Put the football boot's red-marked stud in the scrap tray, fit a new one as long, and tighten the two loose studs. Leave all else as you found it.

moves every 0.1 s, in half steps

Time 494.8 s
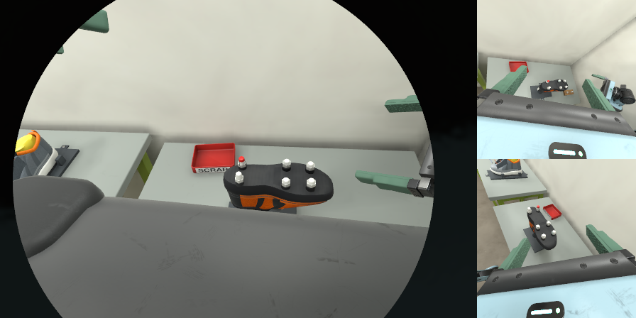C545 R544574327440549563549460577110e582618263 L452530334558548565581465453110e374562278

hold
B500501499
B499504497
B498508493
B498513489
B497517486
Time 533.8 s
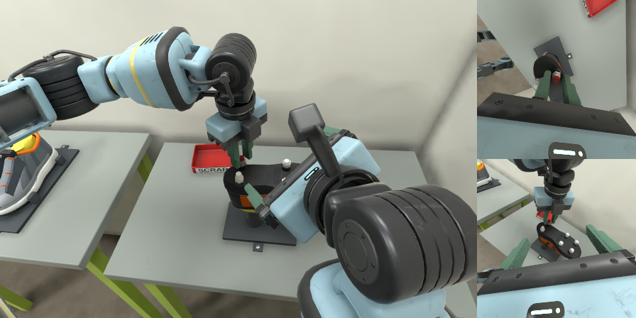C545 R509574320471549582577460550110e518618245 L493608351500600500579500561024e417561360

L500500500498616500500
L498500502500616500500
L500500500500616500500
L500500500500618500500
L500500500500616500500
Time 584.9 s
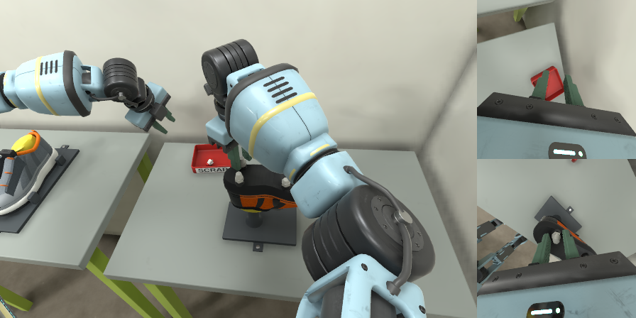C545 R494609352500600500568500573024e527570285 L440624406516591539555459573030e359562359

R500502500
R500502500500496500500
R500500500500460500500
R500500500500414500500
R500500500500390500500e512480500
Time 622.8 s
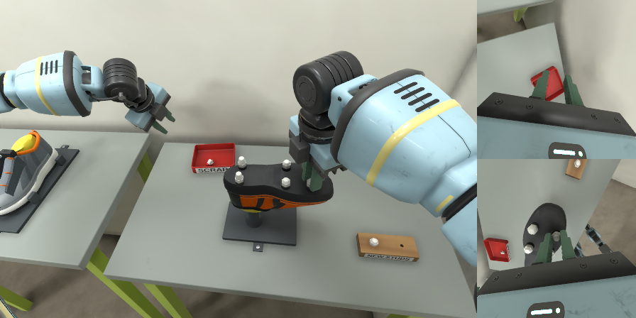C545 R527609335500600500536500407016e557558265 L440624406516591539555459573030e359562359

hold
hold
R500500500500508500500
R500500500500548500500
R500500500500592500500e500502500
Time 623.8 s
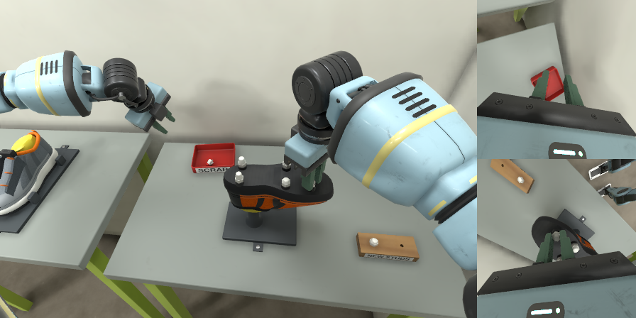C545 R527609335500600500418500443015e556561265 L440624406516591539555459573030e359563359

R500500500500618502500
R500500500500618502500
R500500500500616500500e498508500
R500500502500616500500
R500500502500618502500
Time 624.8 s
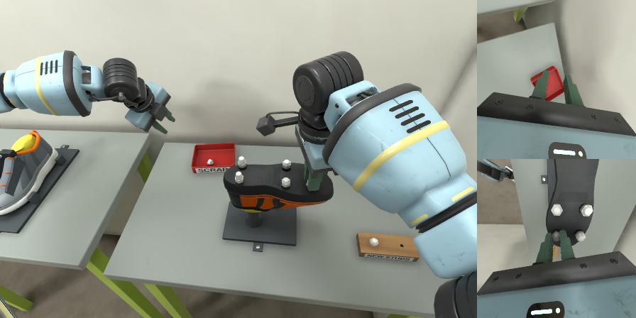C545 R527609335500600500501500600015e553569265 L440624406516591539555459573030e359562359

R502500502502616502500e494514499
R502500500502618502500
R502500500500610500500
R500500500500568500500
R500500502500524500500
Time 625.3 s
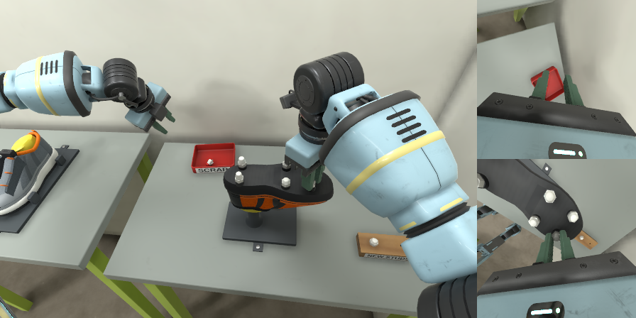C545 R527609335500600500576500565015e551573265 L440625406516591539555459573030e359562359

R502500500500504500500
hold
hold
R502500500500500500510
R500500500500500500509
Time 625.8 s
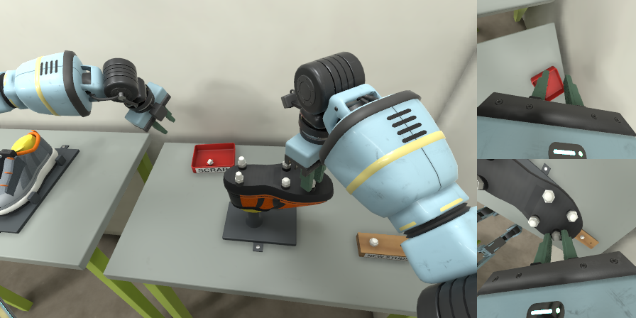C545 R527609335500600500576500564025e551573265 L440624406516591539555459573030e359562359

R500500500
hold
R500500500500492500500
R500500500500452500500
R500500500500408498500e518468499
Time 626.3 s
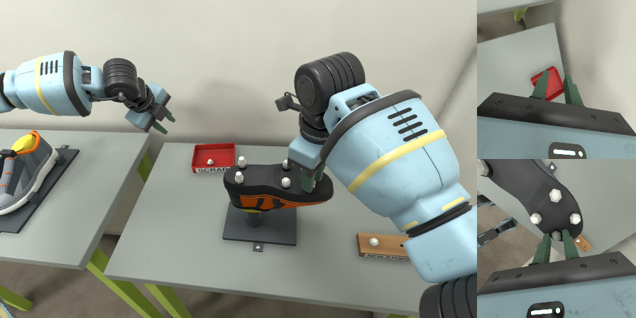C545 R527609335500600500558500581024e551573265 L440625406516591539555459573030e359562359

R500500500500386498500e522456498
R500498500500384500500
R500498500500384500500
R498502500500384500500
R498500500500382500500e506482501
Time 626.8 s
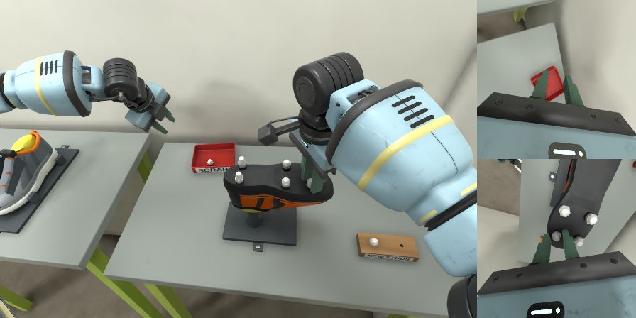C545 R527609335500600500455500589024e555566265 L440625406516591539555459573030e359562359

R500498500500382500500
R500500500500384498500
R500500500500384498500
R500500500498384500500e502484502
R502500500498384500500
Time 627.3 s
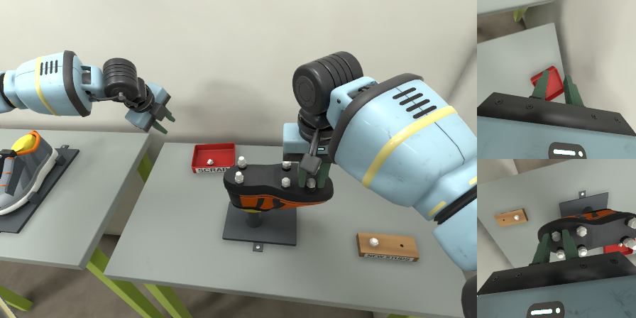C545 R527609335500600499400500502024e556562265 L440624406516590539555459573030e359563359

R502500500500382498500
R500500500500382498500
R500500500500384500500
R500500500500384500500e504486499
R500500500500384500500
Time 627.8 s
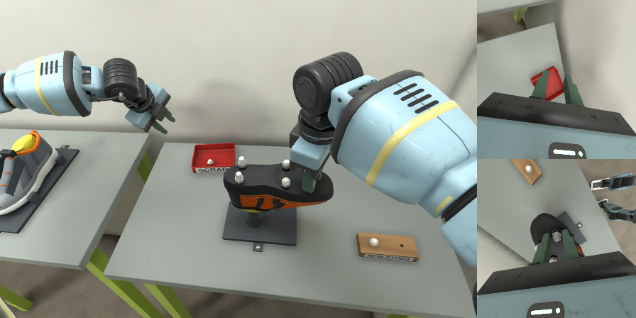C545 R527609335500600500453500412024e557559265 L440625406516591539555459573030e359563359

R498500500500384500500
R500500500500384498500
R500500500500382498500e502488500
R500500500500384500500
R500500500500384500500
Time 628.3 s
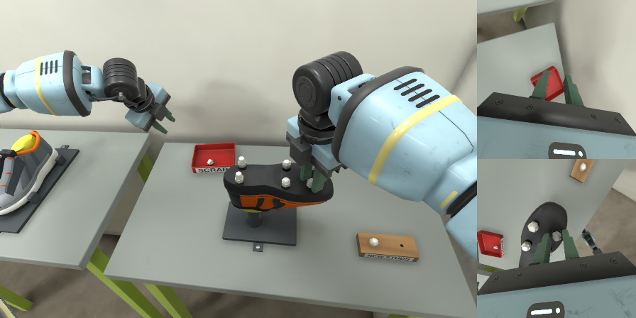C545 R527609335500600500556500417024e557556265 L440624406516590539555459573030e359562359

R500500500500388500500
R500500500500400500500
R500500500500434500500e500490500
R500500500500468500484
hold
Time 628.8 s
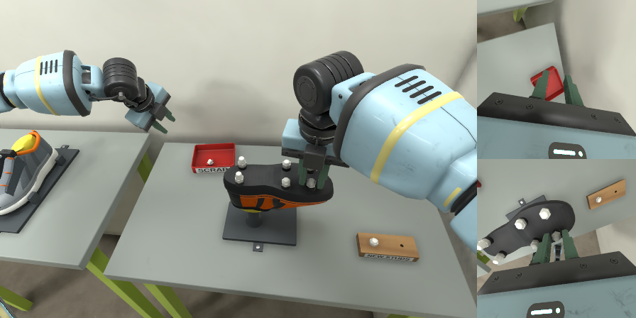C545 R527609335500600500594500467016e557555265 L440624406516590539555458573030e359562359

hold
hold
R500502500500508500500
R500502500500548500500
R500502500500592500500
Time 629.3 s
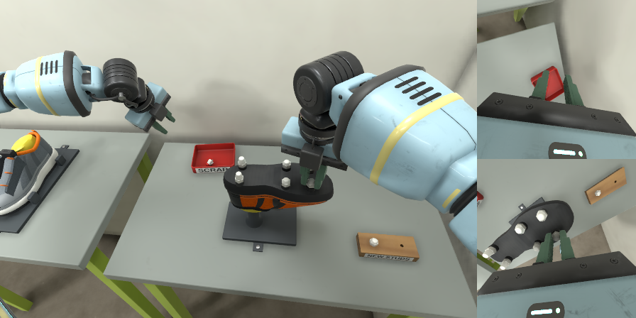C545 R527609335500600500583500445015e557555265 L440625406516591539555459573030e359562359

R500502500500612500500
R500502500500618500500e500504502
R500502500500618500500
R500502500500618500500
R500502500500618502500
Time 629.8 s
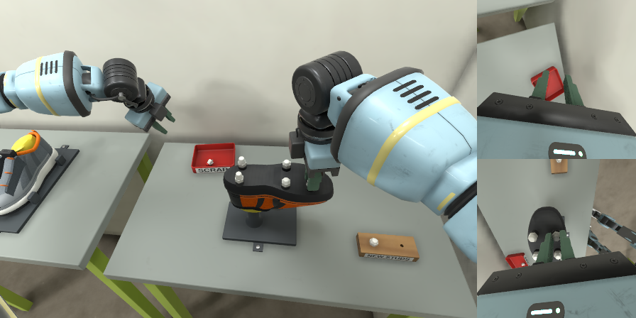C545 R527609335501600500490500401015e557557265 L440624406516591539555459573030e359563359

R500502500500618502500e498508498
R500502500500616500500
R500502500500616500500
R500502500500616502500
R500502500502618502500e500508500
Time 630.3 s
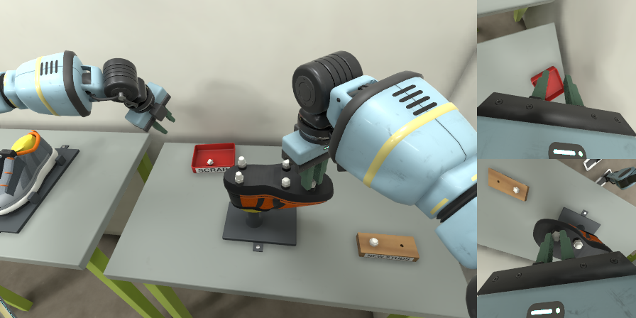C545 R527609335500600499407500463015e556560265 L440625406516591539555459573030e359562359

R500502502502618502500
R500502502500616502500
R500502502500616502500
R500502502502618500500e498510498
R500502502502618500500
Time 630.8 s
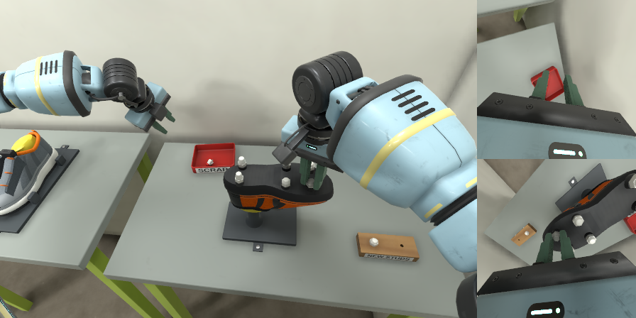C545 R527609335500600499425501566015e555563265 L440624406516590539555458573030e359562359

R500502502502616502500
R500502502502616502500
R500502502500618502500e498512498
R500500502500616502500
R502500502500616500500
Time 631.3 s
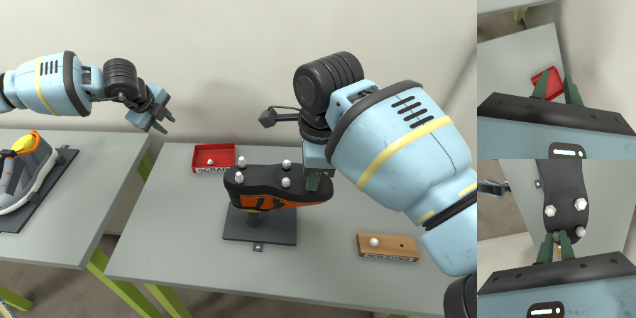C545 R527609335500600500523501597015e554566265 L440625406516591539555459573030e359563359

R502500502500616500500
R502500500502610500500
R502500500502570500500e500508498
hold
R502500500500504500500
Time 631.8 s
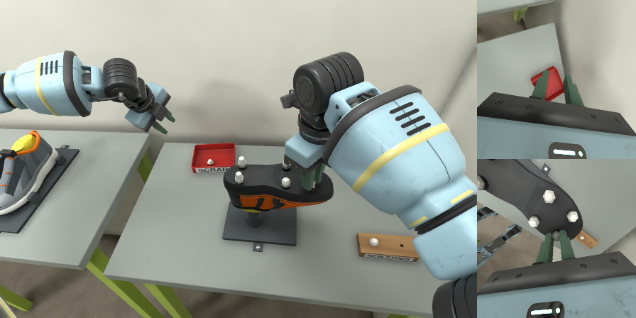C545 R527609335500600500576500565015e553570265 L440624406516591539555459573030e359563359

hold
R502500500500500500510
R502500500500500500509
hold
hold
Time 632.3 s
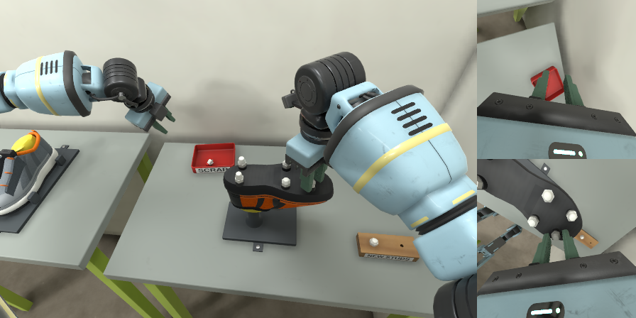C545 R527609335500600500576500564024e553570265 L440624406516591539555459573030e359563359

R498500500500492500500
R498500500500450500500
R498500500500408500500
R500502500500388498500
R500502500500384498500e508480499
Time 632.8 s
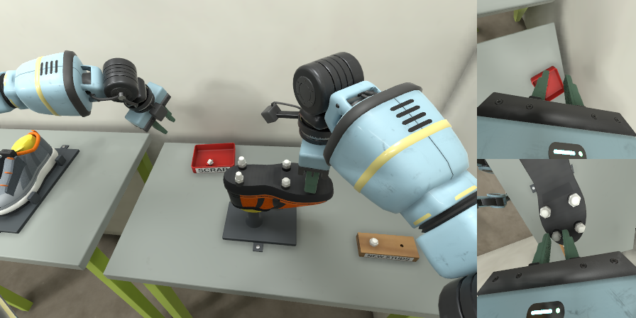C545 R527609335500600500519500598024e554568265 L440624406516591539555459573030e359563359

R500500500500384500500
R500498500500382500500
R500500500500382500500
R500500500500384500500
R500500500500384498500e504482501
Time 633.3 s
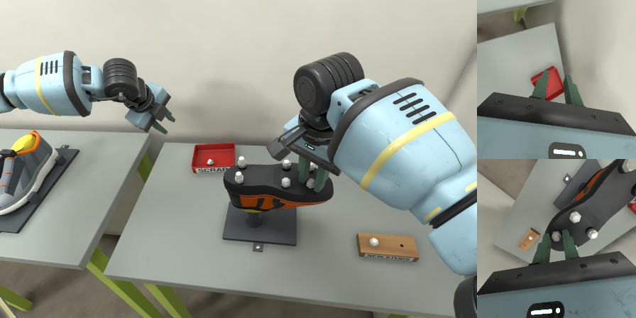C545 R527609335500600500422500562024e555564265 L440624406516591539555459573030e359563359

R500500500500384498500
R500500500500382498500
R500502500498384500500
R500500500498384500500e502484502
R500498500500384500500
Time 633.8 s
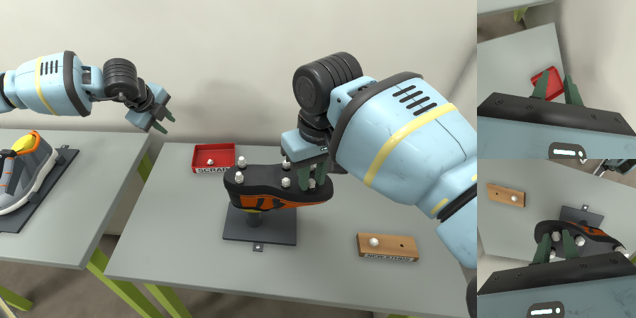C545 R527609335500600499409500459024e556560265 L440624406516591539555459573030e359563359

R502500500500384498500
R500500500500382498500
R498500500500382500500
R500500500500384500500e504488499
R500500500500384500500
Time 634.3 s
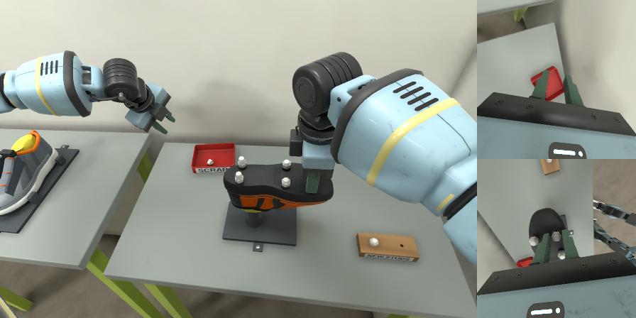C545 R527609335500600500494500400024e557558265 L440625406516591539555459573030e359563359

R500500500500382500500
R500500500500384500500
R500500500500384498500e502488500
R500500500500388498500
R500500500500402500500
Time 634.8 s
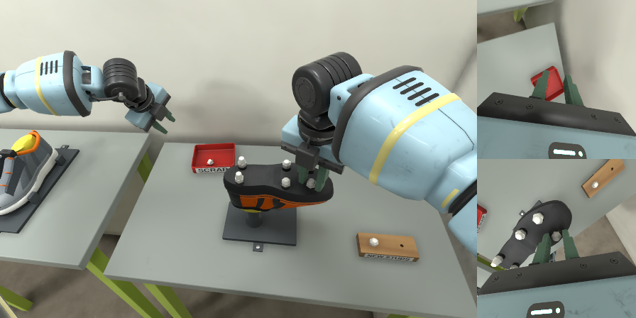C545 R527609335500600500584500446024e557555265 L440624406516591539555459573030e359563359

R500500500500434500500
R500500500500468500484
R500500500500488500500
hold
hold
